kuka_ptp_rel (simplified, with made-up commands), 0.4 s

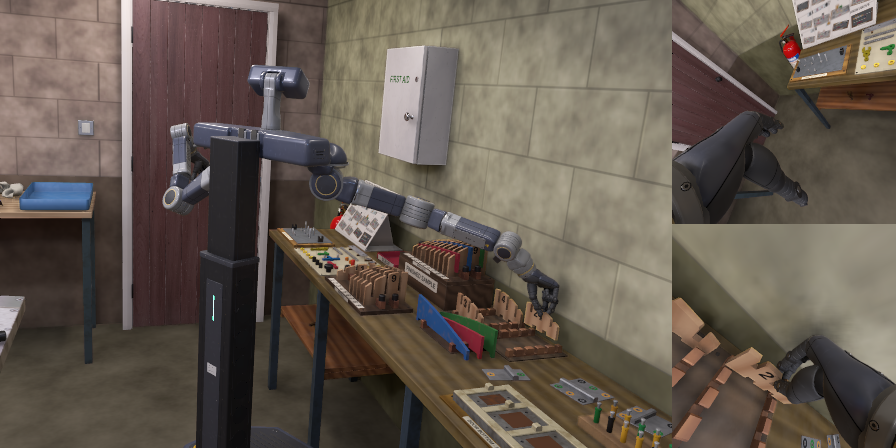R joints 50 75 85 26 -50 -43 -65, 422 -812 100, -7 -25 -96, 86 -51 7, 1, tips 15 38 124, 24 54 126, 6 55 125, -10 41 58, -21 41 53. L joints 107 60 -29 91 66 -109 -28, 221 608 290, -1 0 -100, -97 -26 1, 96, tips 15 12 123, 21 -106 124, 4 -106 125, -13 -107 122, -28 -104 102. Torso joints 670. Base. Camera -1325 -1453 710, 74 63 -22, 66 -75 7

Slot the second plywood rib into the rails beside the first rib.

R: PTP_REL {A1 -22.17, A2 2.06, A3 3.99, A4 33.27, A5 -0.89, A6 -5.61, A7 0.60}
R: GRIP(0.0)
R: SET_thumb({thumb_x 0.0, thumb_y 4.9, thumb_z -3.0})
R: SET_index({index_x 0.0, index_y -2.0, index_z -1.1})
R: SET_middle({middle_x 0.3, middle_y -1.9, middle_z -1.1})
R: SET_ring({ring_x -0.9, ring_y 2.4, ring_z -1.9})
R: SET_little({little_x -0.3, little_y 0.8, little_z -1.8})
L: PTP_REL {A1 0.03, A2 0.14, A3 0.13, A4 0.13, A5 0.15, A6 -0.19, A7 0.15}
SET_torso({t1 -1.0})
